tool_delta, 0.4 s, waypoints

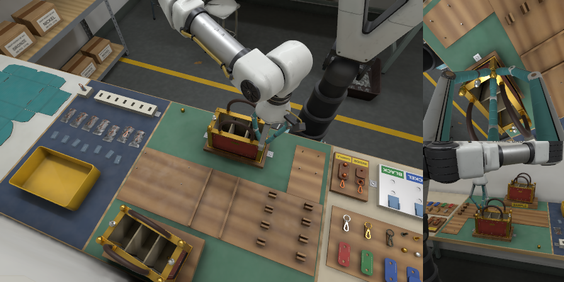R 137 605 358, 0 100 0, -99 0 -11, 11, tips 0 -12 199, 11 5 199, -10 5 199. Base. Camera 740, -3 86 52, 100 4 0

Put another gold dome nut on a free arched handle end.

R499499500481498578489t500507498i491494497m508494496 B500500500
